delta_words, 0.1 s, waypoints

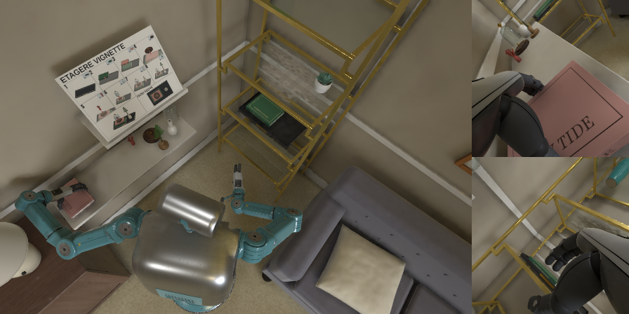R 80 1382 591, 4 68 73, 4 -73 68, 53, tips 15 13 124, 21 80 125, 4 81 125. L -748 1331 407, 2 100 3, -67 4 -74, 96, tips 16 26 116, 21 -117 117, 4 -116 120. Base. Camera 2169, 5 89 44, 100 -5 0

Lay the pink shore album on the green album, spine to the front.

R right 0 tipaway 0 open 1t500500500i500500500m500500500 L right 32 up 5 near 18 ccw 5t497479507i499533508m500519503 B500500500
